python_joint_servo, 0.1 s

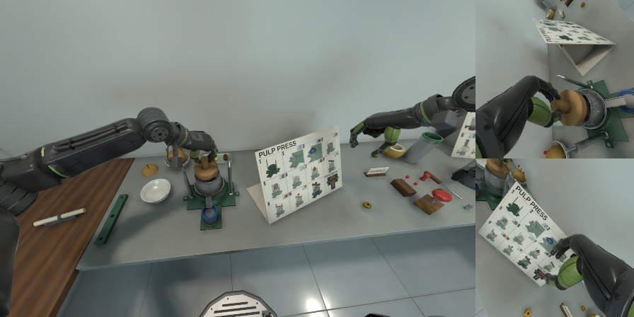R joints 102 85 -82 98 103 -72 -19, 449 -426 320, 3 -4 -100, 85 53 1, 42, tips 15 18 124, 24 75 125, 6 75 126, -10 40 66, -21 39 60. L joints 86 40 -81 103 78 -58 -10, 527 76 236, 27 10 -96, -36 93 0, 20, tips 15 -29 124, 24 -64 125, 6 -65 125, -10 -43 56, -22 -42 51. Torso joints 450. Base. Camera 106 -9 625, 73 -6 -68, -8 -100 0
right.servo_j([1.772, 1.485, -1.437, 1.717, 1.798, -1.260, -0.329])
right.gripper.move(0.042)
right.move_thumb(0.015, 0.018, 0.124)
right.move_index(0.024, 0.075, 0.125)
right.move_middle(0.006, 0.075, 0.126)
right.move_ring(-0.010, 0.040, 0.066)
right.move_little(-0.021, 0.039, 0.060)
left.servo_j([1.504, 0.701, -1.421, 1.794, 1.356, -1.007, -0.171])
left.gripper.move(0.020)
left.move_thumb(0.015, -0.029, 0.124)
left.move_index(0.024, -0.064, 0.125)
left.move_middle(0.006, -0.065, 0.125)
left.move_ring(-0.010, -0.043, 0.056)
left.move_little(-0.022, -0.042, 0.051)
torso.move(0.450)
base.move(0.000, 0.000, 0.000)

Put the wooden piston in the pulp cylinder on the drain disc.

right.servo_j([1.751, 1.524, -1.415, 1.589, 1.839, -1.302, -0.458])
left.servo_j([1.505, 0.702, -1.420, 1.794, 1.356, -1.008, -0.172])
left.gripper.move(0.006)
left.move_thumb(0.015, -0.046, 0.119)
left.move_index(0.022, -0.055, 0.122)
left.move_middle(0.007, -0.057, 0.122)
left.move_little(-0.021, -0.042, 0.051)
